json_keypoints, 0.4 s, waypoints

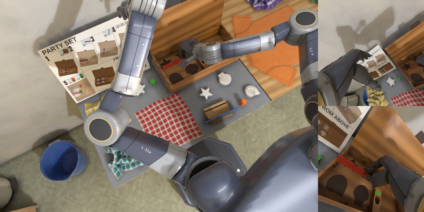R 579 -43 119, 11 0 -99, 99 2 11, 0, tips 16 38 123, 24 51 125, 8 51 125, -10 43 56, -22 42 51. L 590 152 418, 0 0 -100, -100 0 0, 96, tips 15 12 123, 21 -106 124, 4 -106 125, -13 -107 122, -28 -104 102. Base. Camera 162 301 946, 29 -14 -95, -47 -88 -1
{"right": {"points": [565.9, -43.1, 237.8, 569.1, -43.5, 117.5, 589.0, -43.1, 119.7], "thumb": [15.9, 38.0, 123.4], "index": [23.8, 51.3, 125.2], "middle": [8.5, 51.0, 124.7], "ring": [-9.9, 43.1, 56.1], "little": [-21.9, 42.0, 50.8]}, "left": {"points": [590.4, 151.5, 538.1, 532.1, 151.5, 418.2, 648.1, 151.6, 418.0], "thumb": [15.1, 12.0, 123.1], "index": [21.1, -105.7, 124.2], "middle": [4.0, -106.2, 125.3], "ring": [-12.5, -106.9, 121.5], "little": [-28.1, -104.4, 102.2]}, "base": [0.0, 0.0, 0.000]}

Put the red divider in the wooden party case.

{"right": {"points": [565.9, -42.7, 223.7, 569.3, -43.2, 103.3, 589.2, -42.8, 105.5], "thumb": [16.8, 63.1, 112.3], "index": [20.6, 38.8, 119.8], "middle": [5.3, 39.3, 117.9], "ring": [-10.0, 42.6, 55.7], "little": [-21.4, 41.6, 51.1]}, "left": {"points": [590.3, 151.6, 538.1, 532.1, 151.6, 418.1, 648.1, 151.7, 418.0]}}
